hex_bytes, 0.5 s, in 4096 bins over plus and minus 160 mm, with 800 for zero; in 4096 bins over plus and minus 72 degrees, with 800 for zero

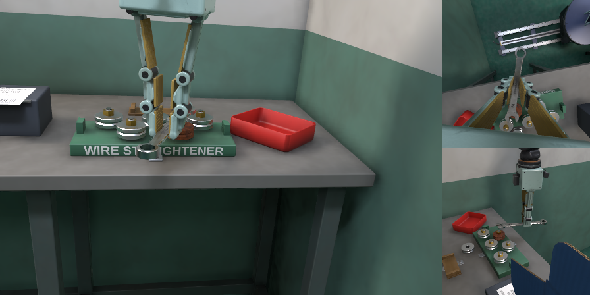R -71 207 612, 0 100 1, -98 -1 18, 18. Camera 307, 3 37 93, 100 -7 0

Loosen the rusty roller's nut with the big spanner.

8937C69017FF7FC7B5FFF
